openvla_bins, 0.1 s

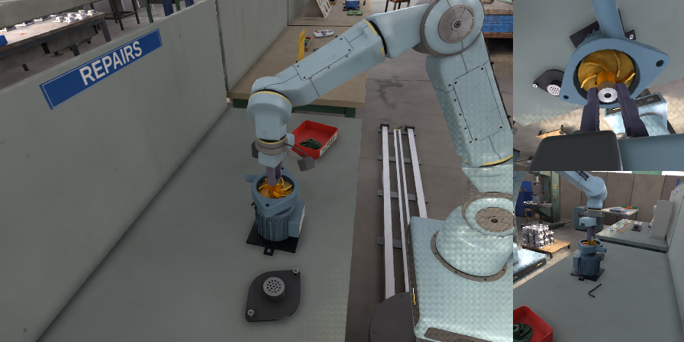R 37 19 734, 5 79 61, 49 -55 68, 22. Camera 648, -6 -79 -61

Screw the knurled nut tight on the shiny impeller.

127 128 129 129 142 138 37
